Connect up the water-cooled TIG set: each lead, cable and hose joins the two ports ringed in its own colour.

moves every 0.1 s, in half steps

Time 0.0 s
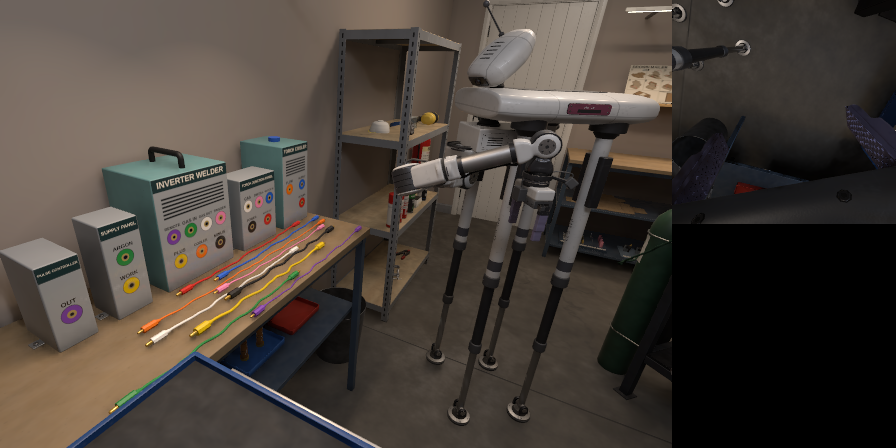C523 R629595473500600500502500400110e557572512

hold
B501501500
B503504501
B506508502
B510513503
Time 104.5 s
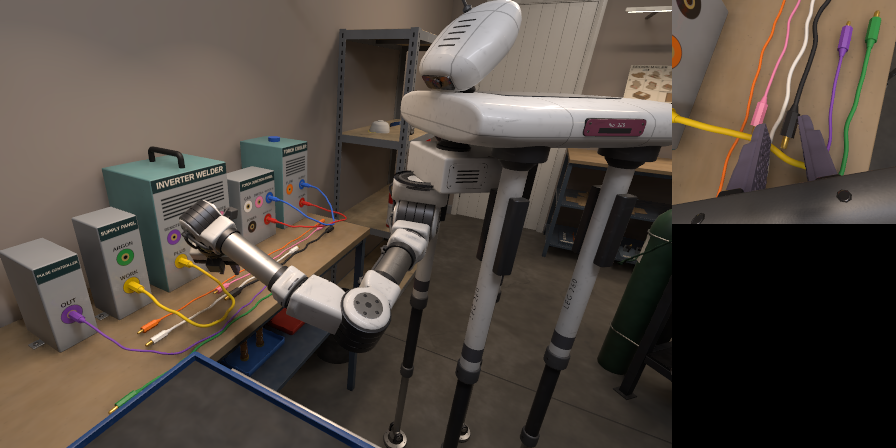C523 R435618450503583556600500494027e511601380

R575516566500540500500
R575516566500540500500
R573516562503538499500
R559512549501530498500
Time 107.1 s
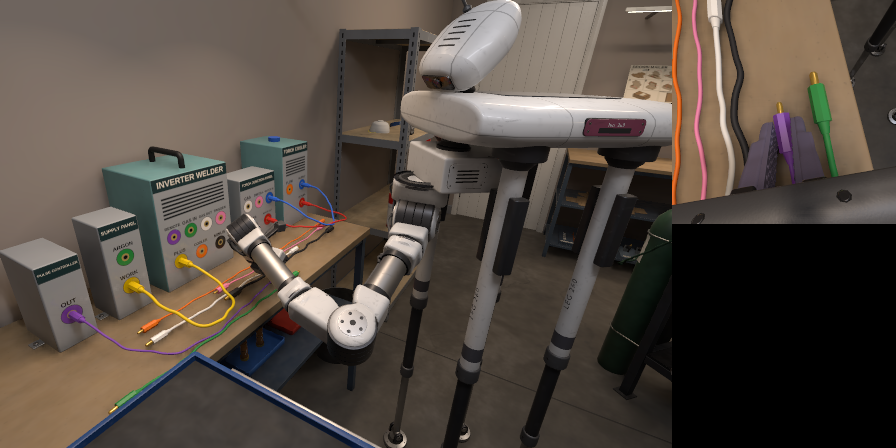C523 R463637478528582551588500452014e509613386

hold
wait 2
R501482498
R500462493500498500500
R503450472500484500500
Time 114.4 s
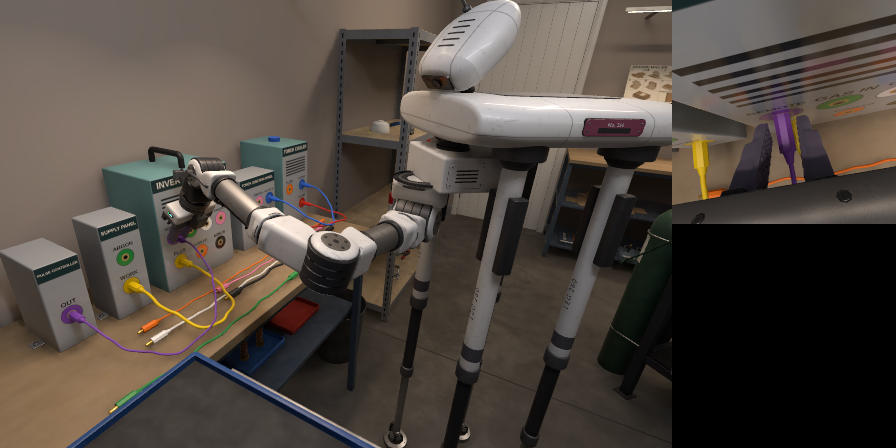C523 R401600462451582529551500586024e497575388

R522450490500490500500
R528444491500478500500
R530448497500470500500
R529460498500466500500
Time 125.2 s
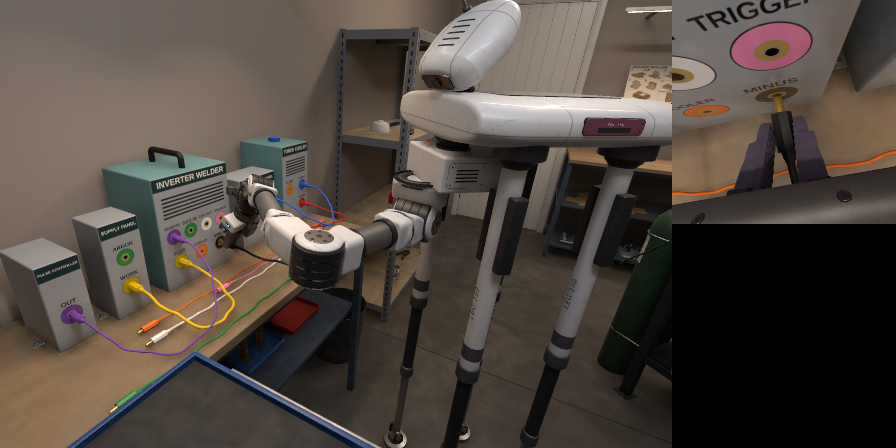C523 R424619492453583529552500585018e491576392

R489498507
R490500506
R492500505
hold
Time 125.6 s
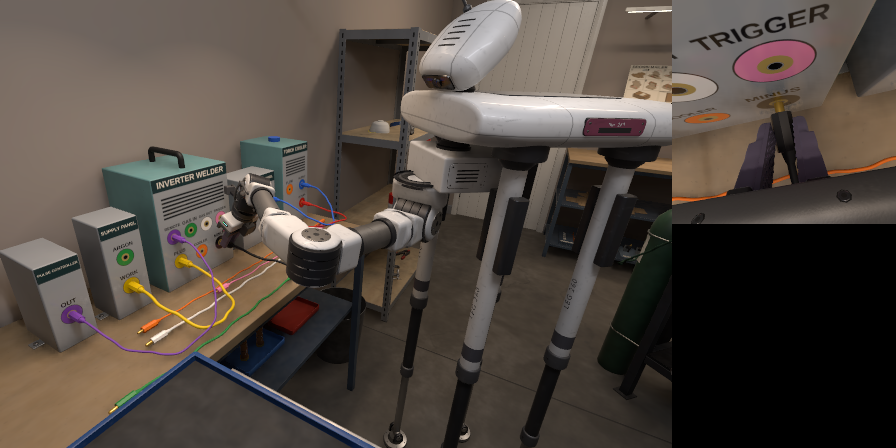C523 R422619493453583529552500585018e490576394

hold
hold
R491500504
R486500508
R482500510
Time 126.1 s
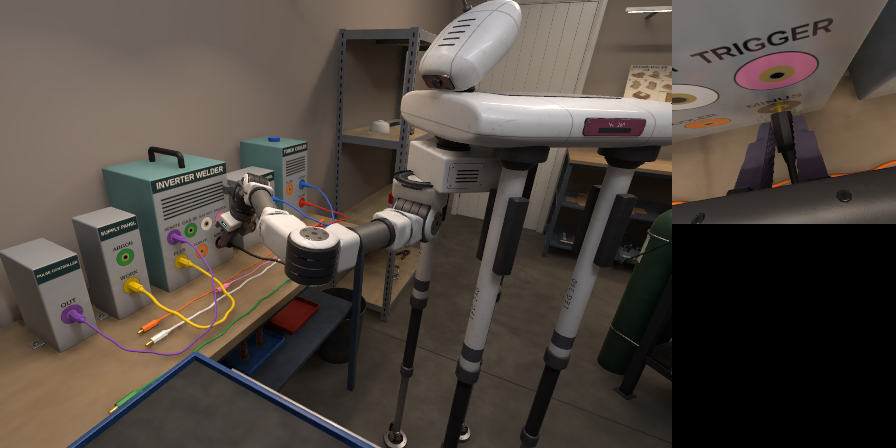C523 R421619493453584529552500585018e489576395

R483500509
R479500511
R476500513
R472500516
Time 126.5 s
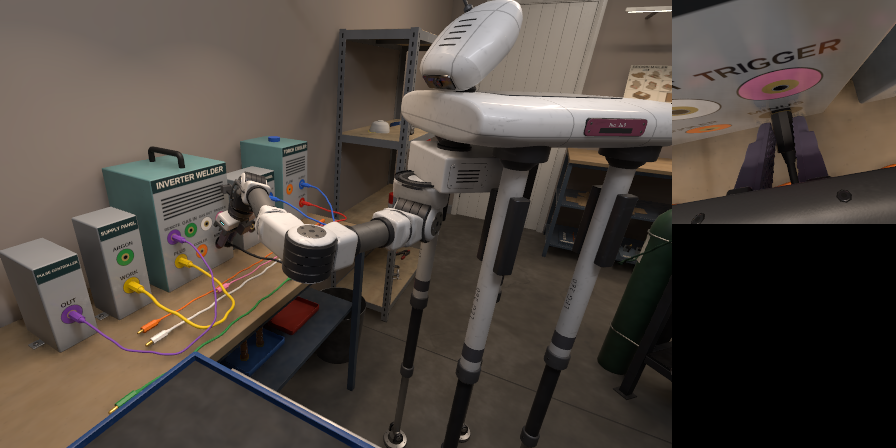C523 R420619494454584528552500585018e487576396

R473500514
R473498514
hold
hold
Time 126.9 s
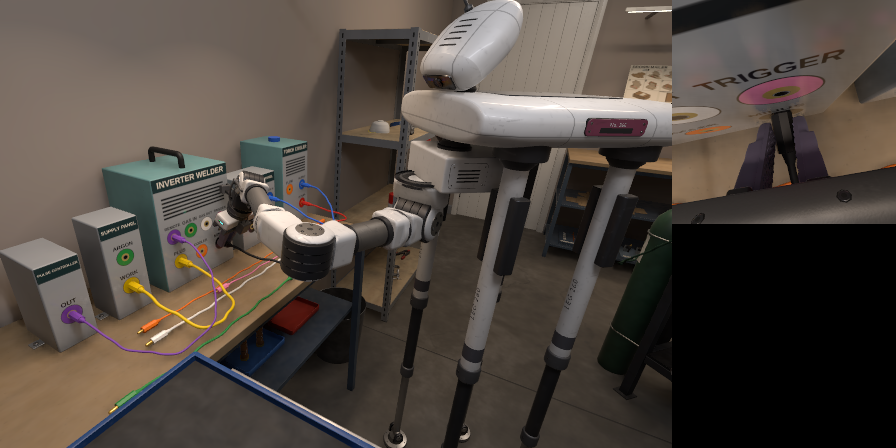C523 R420620494456586527552500586018e486575397

hold
R489498507
R500498500
R503498499
hold
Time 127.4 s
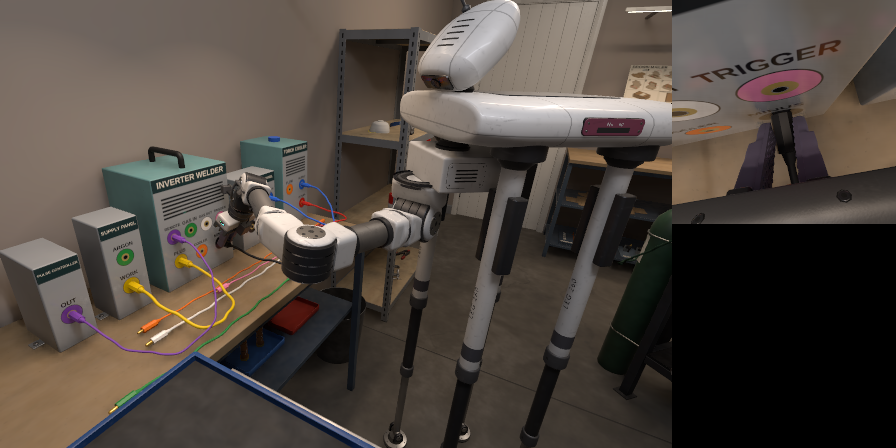C523 R420620494453584528552500586018e488576396

hold
R502498501502502501510
hold
hold
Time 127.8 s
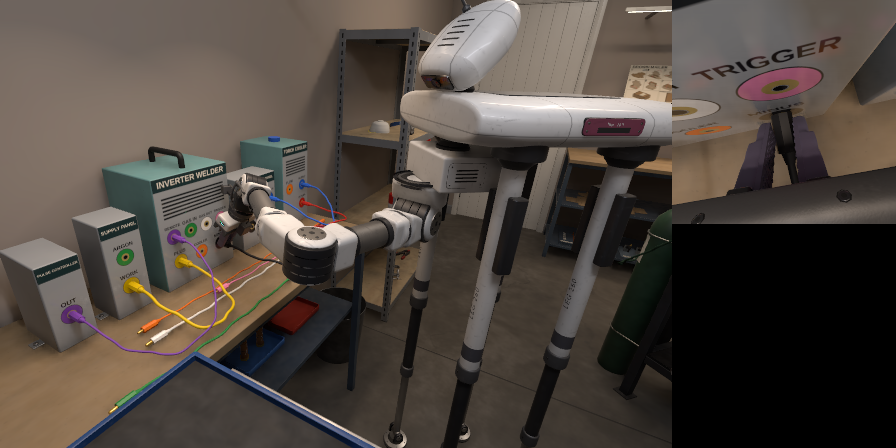C523 R420620494453583529552500585018e488576395

hold
hold
hold
hold
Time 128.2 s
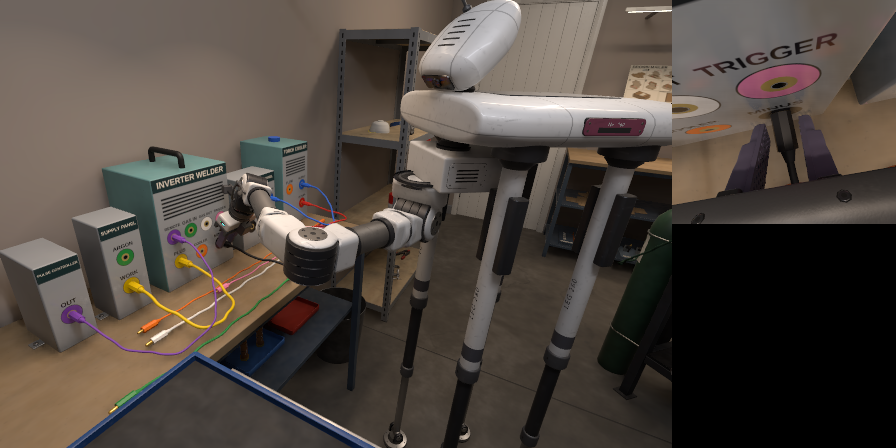C523 R420619494453583529552500585028e488576395

hold
R508482495
R516466493500502500500
R537462492500514500500
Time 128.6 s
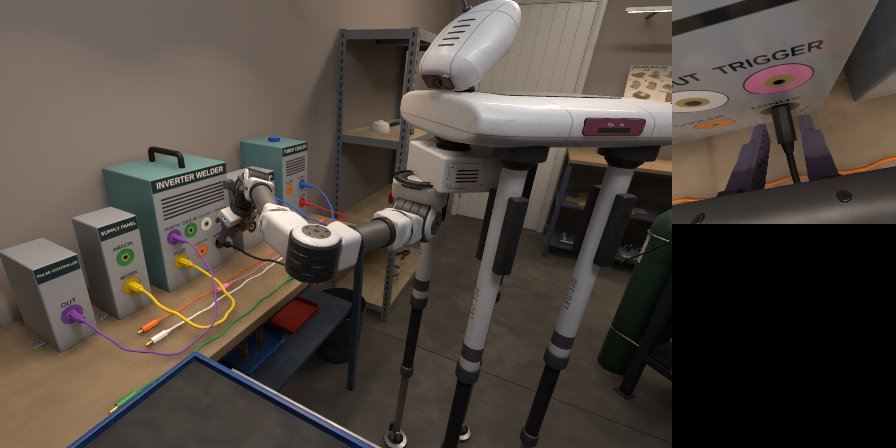C523 R422615493453583530554500584028e490575394

R557472494500526500500
R567486500502534501500
R567500509502538501500
R564508517500540500500
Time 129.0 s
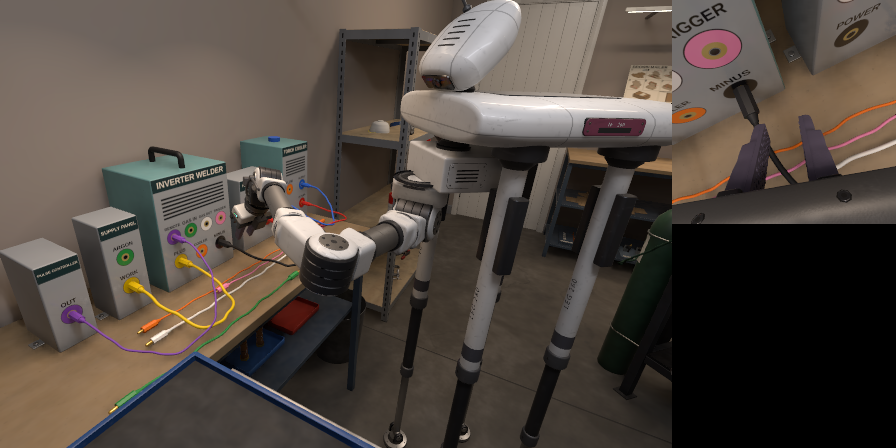C523 R436613494462583541573500568028e497576388

R564512522500540500500
R564512526500540500500
R563514528500540500500
R562514530501540498500
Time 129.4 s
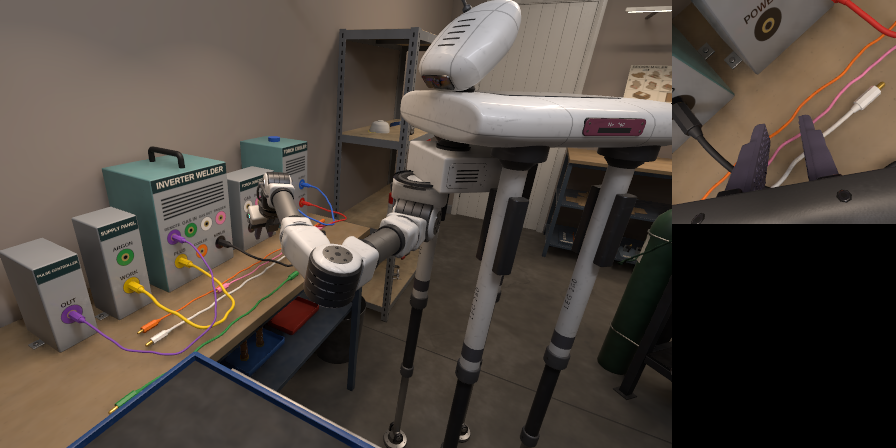C523 R450615499475583551590500543028e499581386

R562516530501540498500
R562516530502540501500
R562516530502540501500
R562514530501540498500
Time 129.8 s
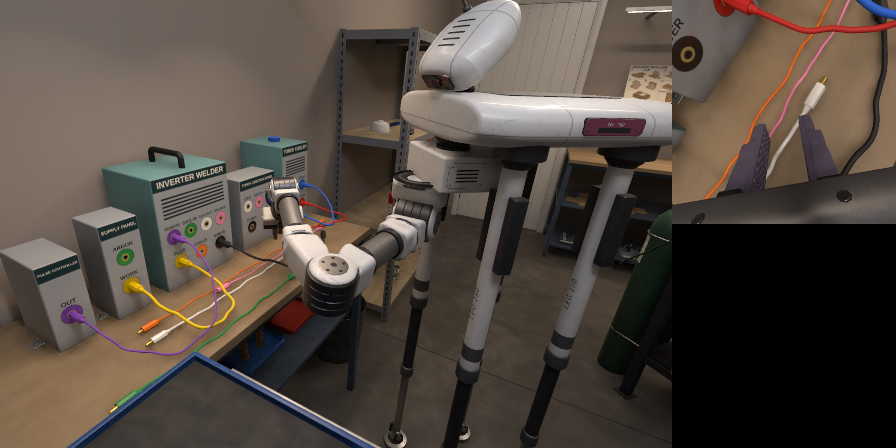C523 R463619506491582556599500515028e498586387

R561514531501538498500
R562516530500538500500
R562516530500540500500
R563514528500540500500
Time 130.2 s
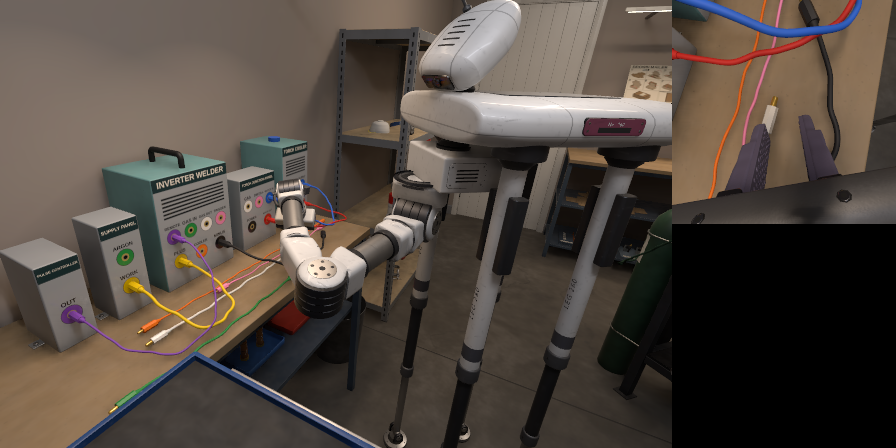C523 R476622512508582556599500486028e493590391

R563512528500540500500
R563510528501540498500
R564510526501538498500
R564508526500538500500
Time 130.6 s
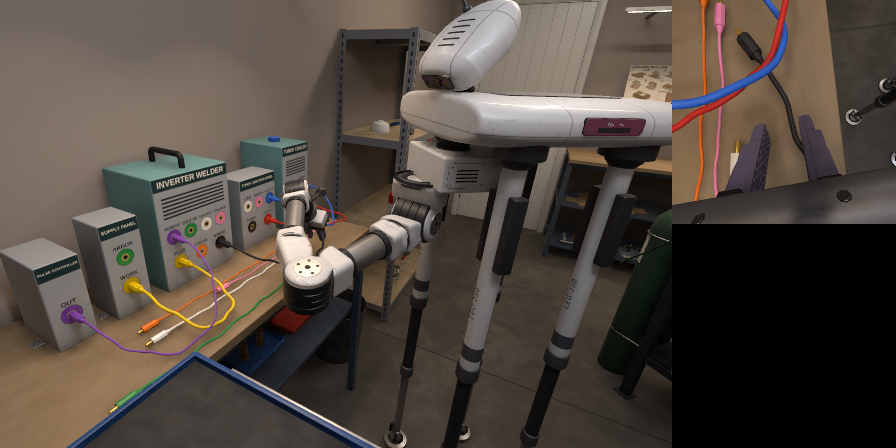C523 R490624518524582552591500458028e487593397

R562506525500538500500e466516538
R553504520500534500500
R542504516501526498500
R524502510501514498500
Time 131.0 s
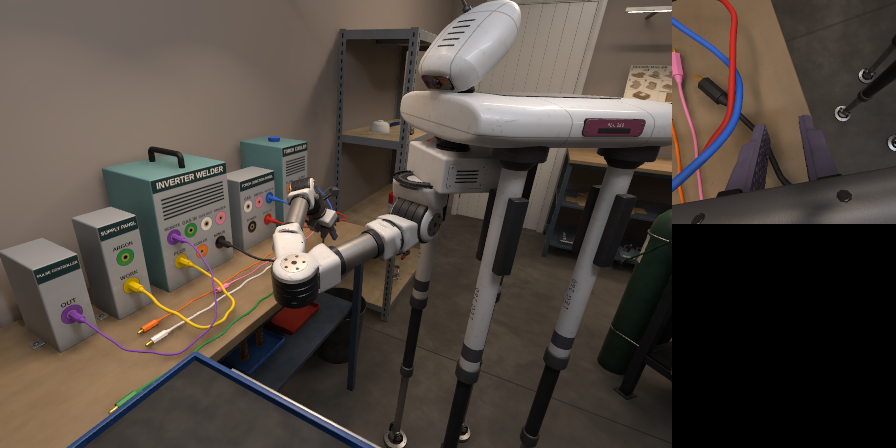C523 R501625522535582545579500439028e481596405

hold
hold
R498500499500500500500
R500502500
R502512501500492500500
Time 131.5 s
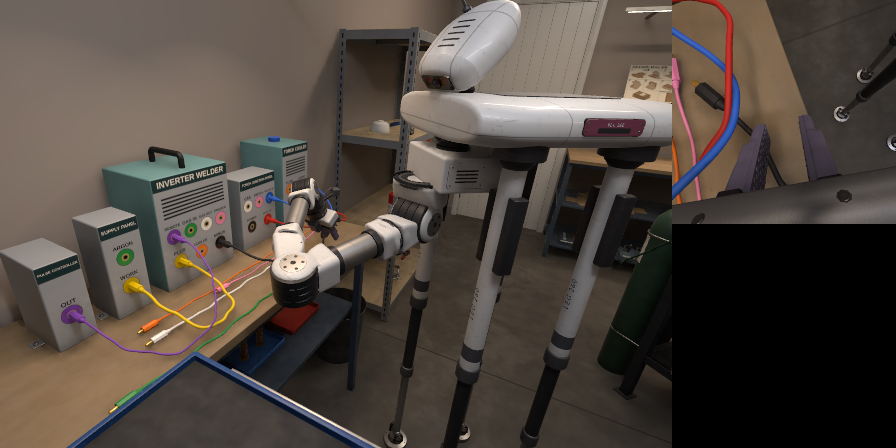C523 R501626522536582545579500438028e480596406

R505524503500482500500
R503528511500472500500
R497526524500468500500
R490518536500466500500
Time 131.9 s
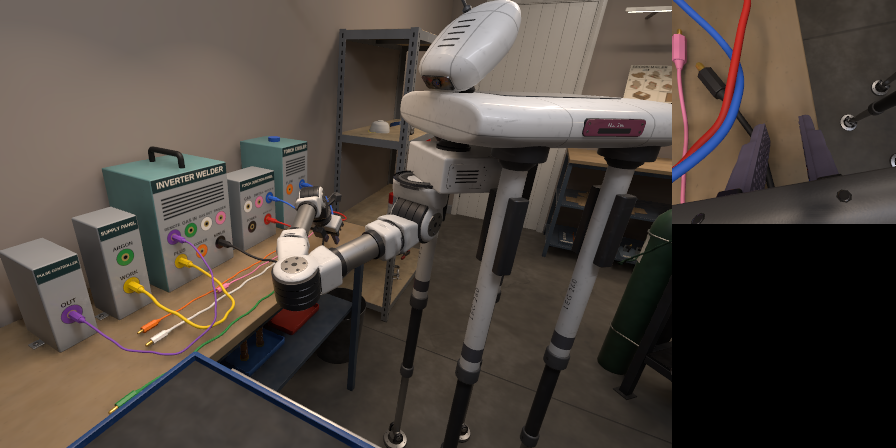C523 R501631525527582551589500453028e481597404

R485510545500466500500
R482506550499464502500
R480504553499464502500
R480504553500464500500
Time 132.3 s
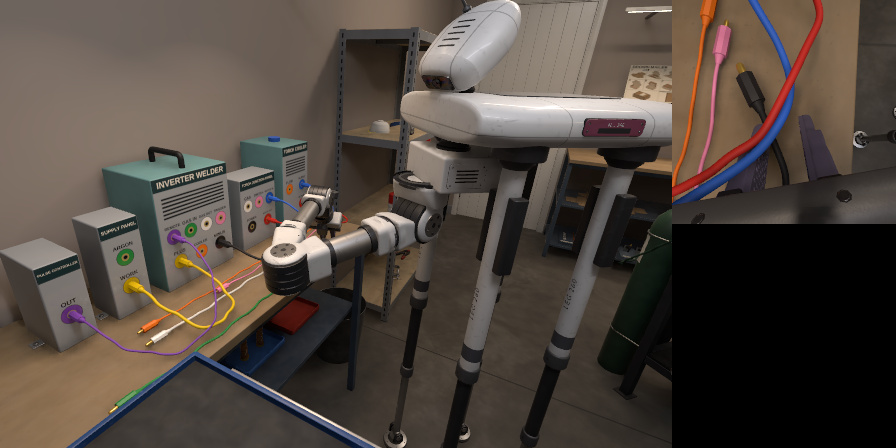C523 R498632535513582556597500478028e475594413

R480504553500466500500
R480504553500468500500
R482508550500470500500
R487514537500480500503
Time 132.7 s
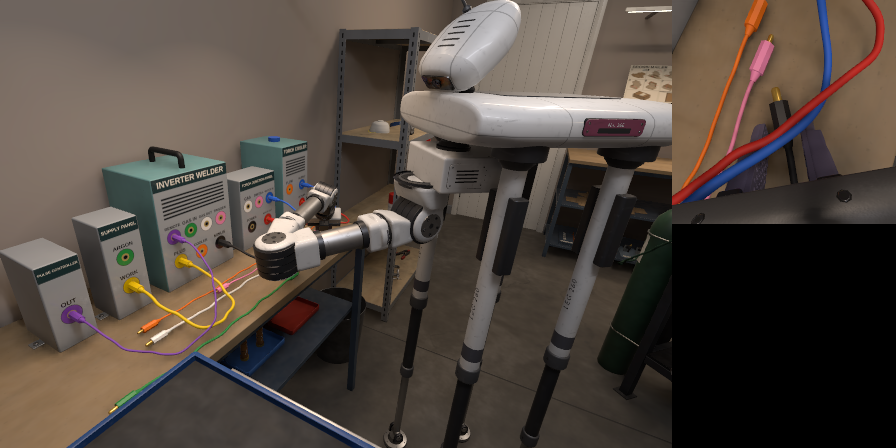C523 R494634547498582557600500503028e469593425

R493518524
R498512511
hold
hold
R500500500
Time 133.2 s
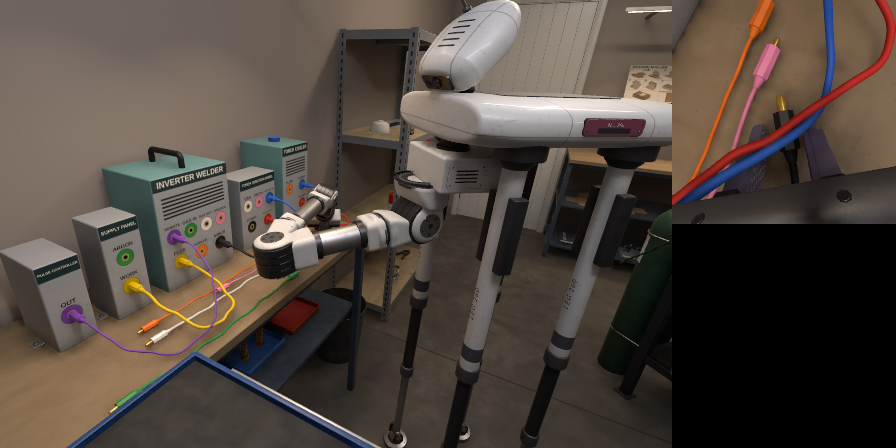C523 R493636549497582557600500505031e468594429

hold
hold
R500500500500500500469
hold
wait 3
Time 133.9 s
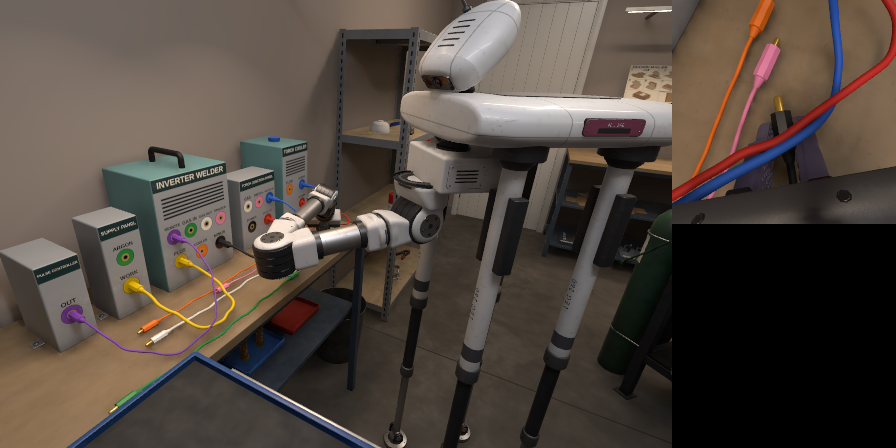C523 R493636549497582558600500505019e468594429

hold
hold
hold
R500488488
R500476472500502500500
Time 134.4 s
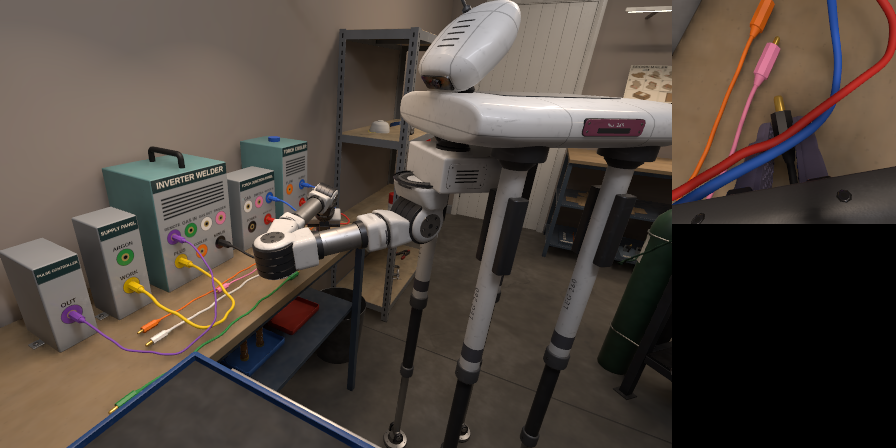C523 R493634548497582558600500505018e468594428

R498472448500512500500
R498476429500520500500
R496478416500526500500e554500402
R495482411500528500500
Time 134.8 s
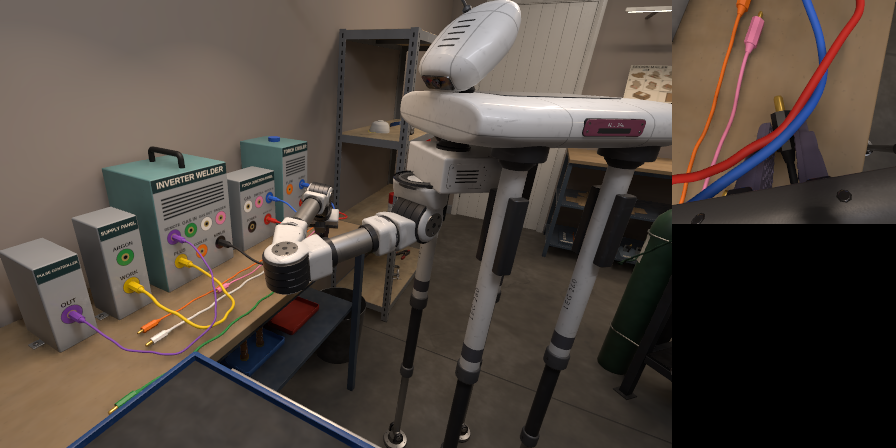C523 R493630535504582558600500493018e476592411

R495482411501528498500
R494480413500526500500
R482470424500510500500
R470462438498490499500
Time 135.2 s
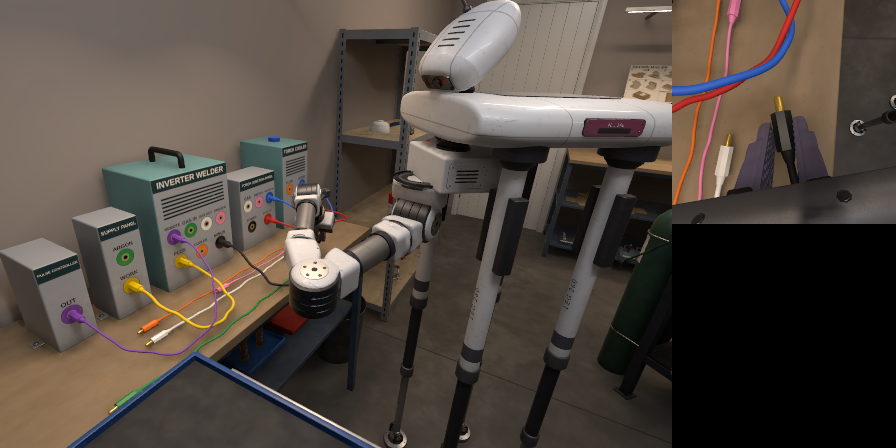C523 R491625517512581557598501478018e490593394

R459458455498476499500
R456458469500466500500
R455458478500462500500
R457460482500462500500
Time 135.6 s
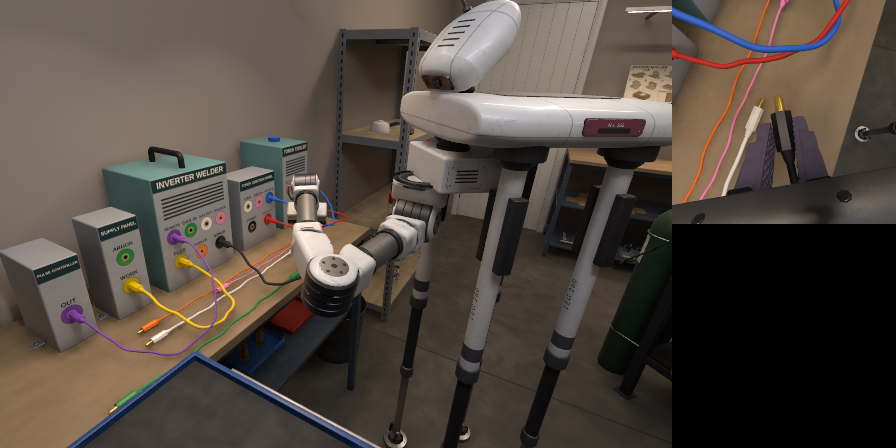C523 R480615509498582558600500504018e497587387

R458464484500462500500
R459470490500462500500
R464480502500464500500
R469492514499464502500
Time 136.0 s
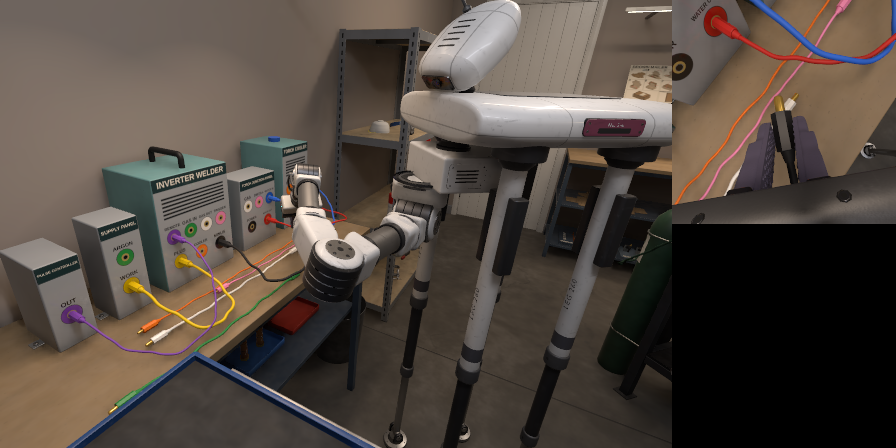C523 R473610507484582556596500528018e499578386

R469508526499462502500
R464520532500462500500
R457524530500462500500
R450522526500462500500e454486550
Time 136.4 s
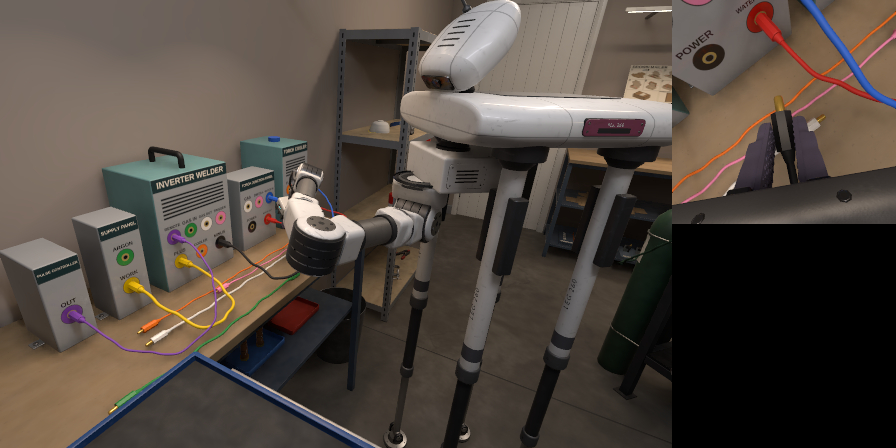C523 R464613514468582548583500556018e491571394

R446520521500462500500
R442520519500462500500
R440520518500462500500
R443518517498462499500
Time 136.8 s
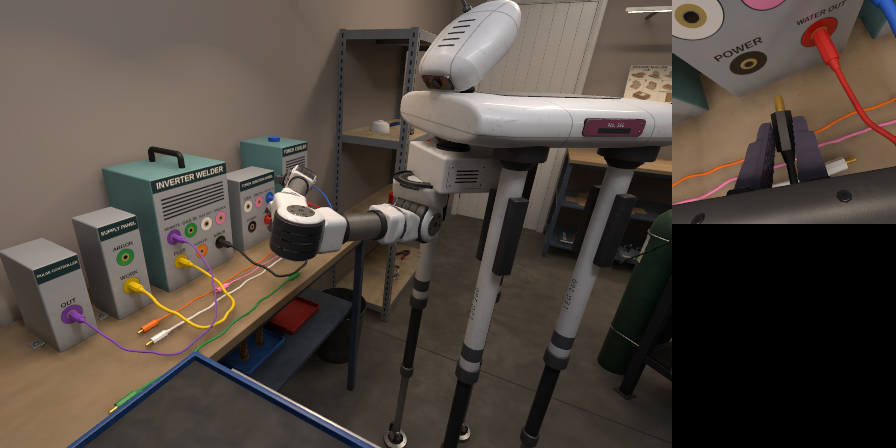C523 R452618519456582537564499577018e482569404

R450516514497466501500
R462512510499474502500
R479506504
R493500500500496500500
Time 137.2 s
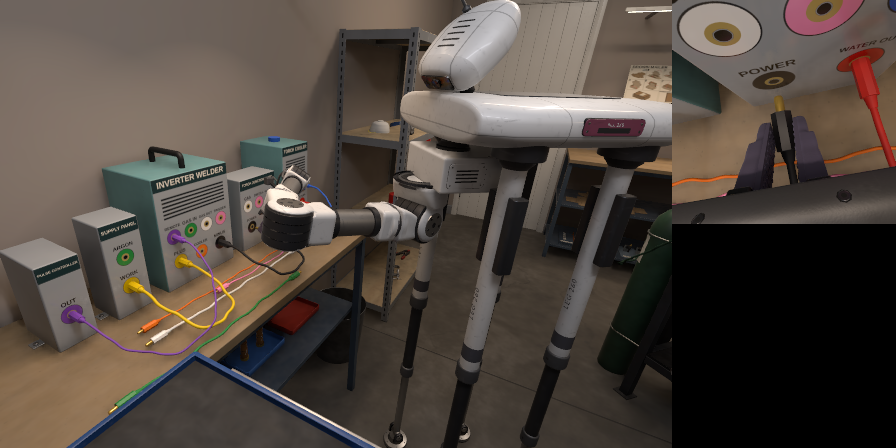C523 R445620520451582530551500586018e476568412

hold
hold
hold
R492500505
R483498509
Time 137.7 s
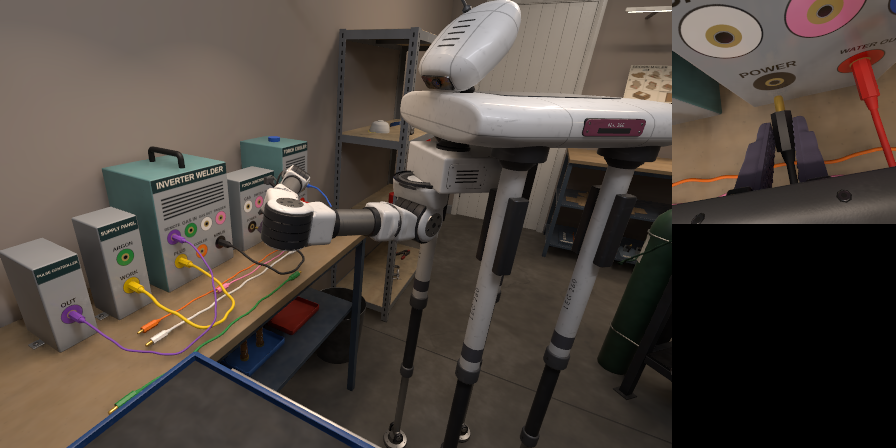C523 R444620521451582529551500586018e476568412

R482498510
R485500510
R487500506
R490500506
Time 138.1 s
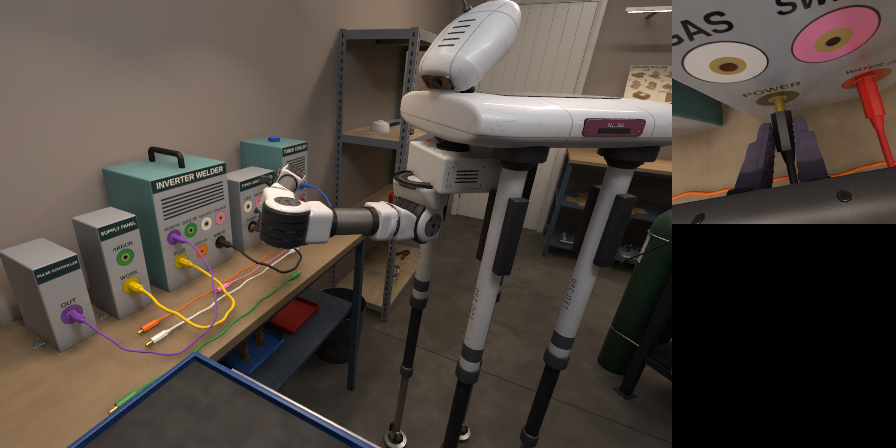C523 R441620523451582529551500586018e475569414

R492500505
R496500502
hold
hold
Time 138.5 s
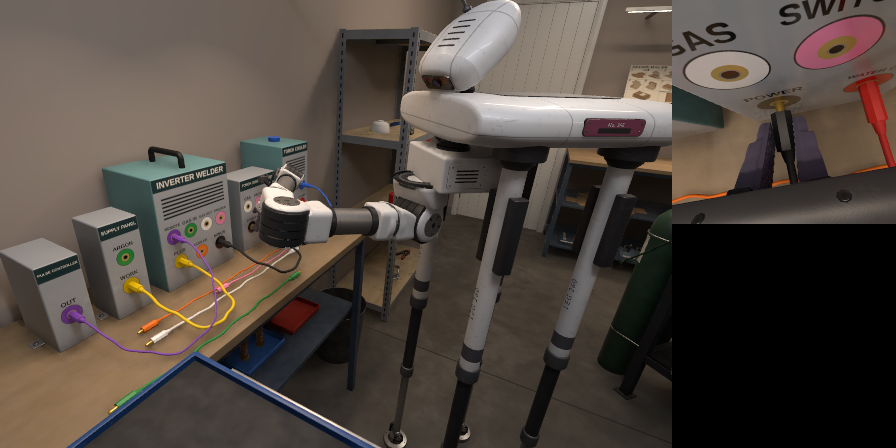C523 R440620523451582529551500586018e474569415

R492500505
R489500507
R486500508
R485500510
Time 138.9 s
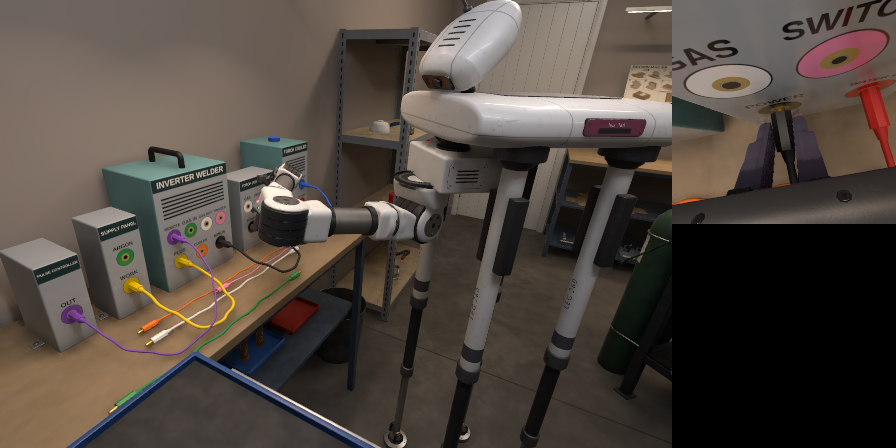C523 R439620524451582529551500586018e474569416

R482500510
R479500511
R478500513
R475500515
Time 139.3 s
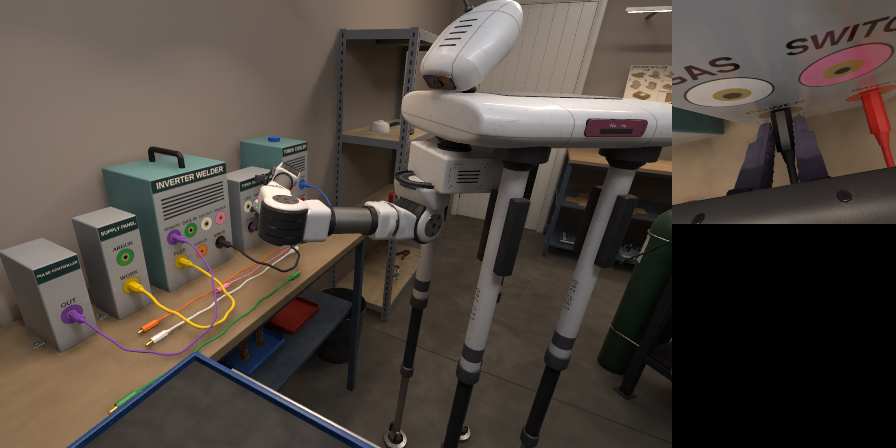C523 R438620524452583528551500586018e473569417

R473500514
hold
hold
R487498506
R500498500
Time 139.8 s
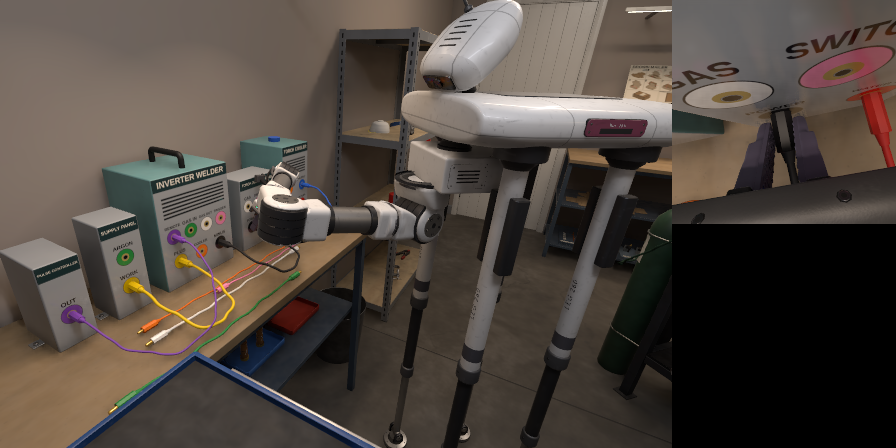C523 R438620524453584528551500586018e473568417

R504498498
hold
hold
hold
R503498499502500501510
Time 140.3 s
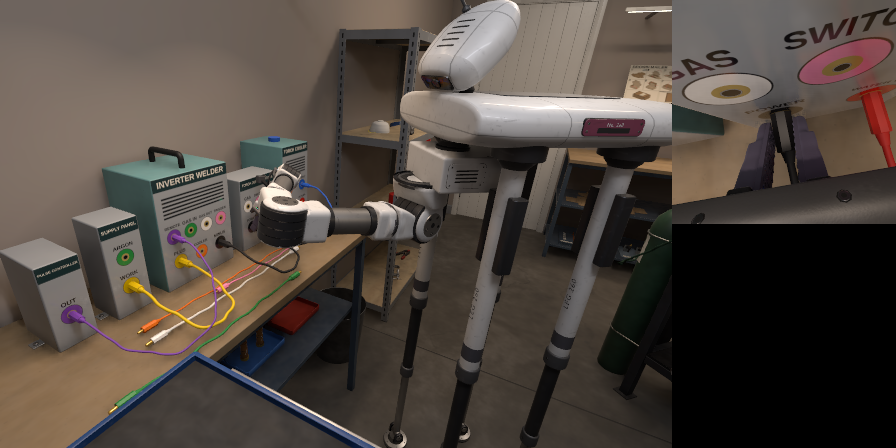C523 R438620524451582529551500586018e474569416

hold
hold
hold
hold
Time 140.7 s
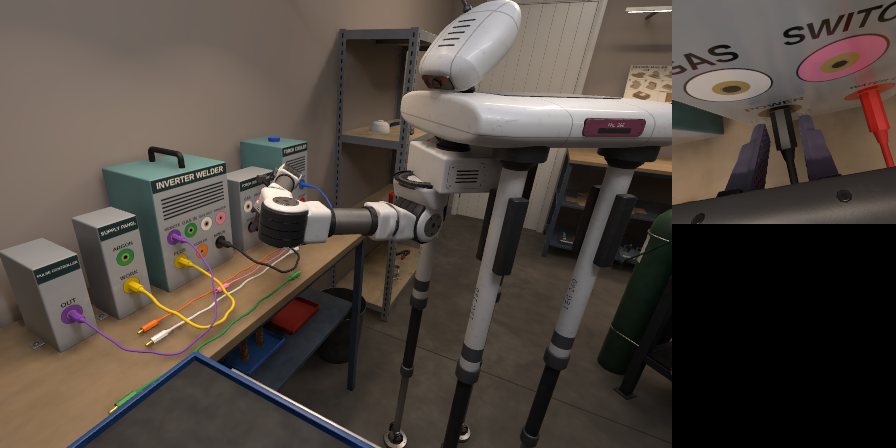C523 R438620524451582530551500586028e474569415

hold
R505484496
R511466493500498500500
R523448485500490500497
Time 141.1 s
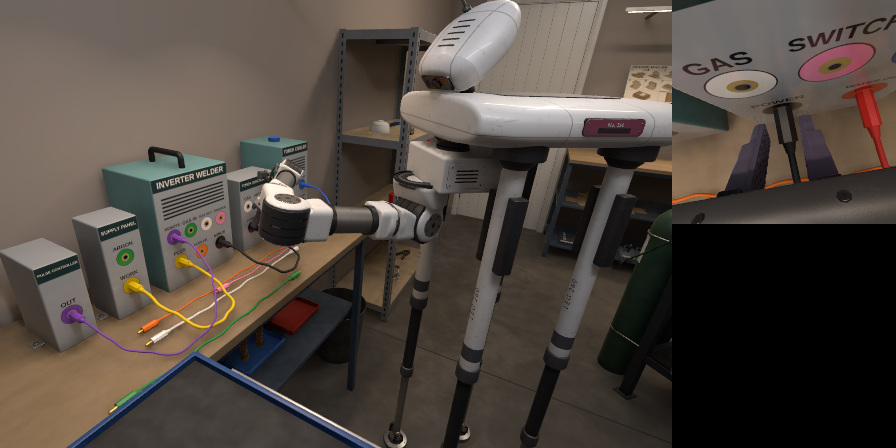C523 R440615523450582529550500587028e475567415

R529442475500480500500
R517446459498472499500
R500458444498466499500
R488466435500462500500
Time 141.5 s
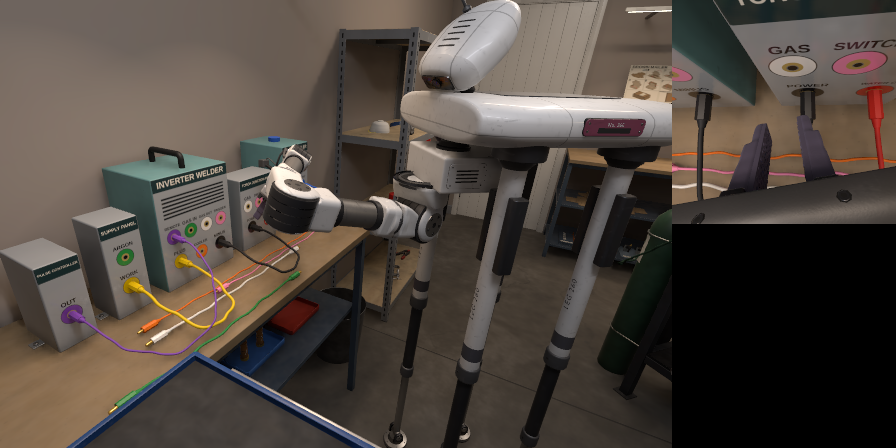C523 R443605515446582519533500594025e478559412

R484468430500462500500
R480470428498462499500
R477470428498462499500
R479470429500462500500
